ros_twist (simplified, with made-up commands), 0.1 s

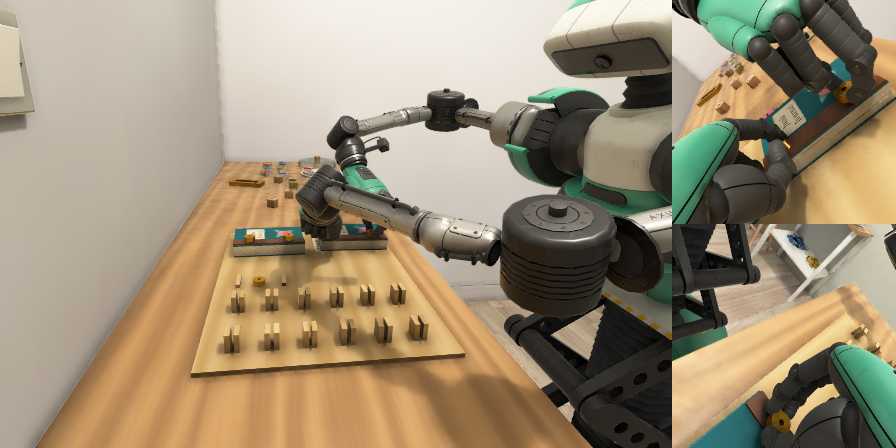R 448 -224 50, -1 5 -100, -42 91 5, 11, tips 17 34 124, 24 57 125, 8 61 125, -9 40 59, -21 40 54. L 549 -180 23, -2 -26 -97, 8 96 -26, 0, tips 33 -78 95, 29 -110 122, 5 -40 64, -10 -37 58, -22 -38 54. Base. Camera 626 559 330, -12 -94 -32, -99 11 3

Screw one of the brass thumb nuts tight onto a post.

right_twist: {linear: {x: 0.000, y: 0.000, z: 0.000}, angular: {x: 0.00, y: 0.00, z: -0.64}}
right_gripper: {position: 0.000}
right_thumb: {thumb_x: -0.006, thumb_y: -0.018, thumb_z: 0.016}
right_index: {index_x: 0.000, index_y: 0.000, index_z: 0.000}
right_middle: {middle_x: -0.001, middle_y: 0.010, middle_z: 0.010}
right_ring: {ring_x: 0.000, ring_y: 0.000, ring_z: 0.000}
right_little: {little_x: 0.000, little_y: 0.000, little_z: 0.000}
left_twist: {linear: {x: 0.000, y: 0.000, z: 0.000}, angular: {x: 0.00, y: 0.00, z: 0.00}}
left_gripper: {position: 0.000}
left_thumb: {thumb_x: 0.000, thumb_y: 0.000, thumb_z: 0.000}
left_index: {index_x: -0.003, index_y: -0.010, index_z: -0.006}
left_middle: {middle_x: 0.000, middle_y: 0.000, middle_z: 0.000}
left_ring: {ring_x: 0.000, ring_y: 0.000, ring_z: 0.000}
left_little: {little_x: 0.000, little_y: 0.000, little_z: 0.000}
cmd_vel: {linear: {x: 0.000, y: 0.000}, angular: {z: 0.00}}
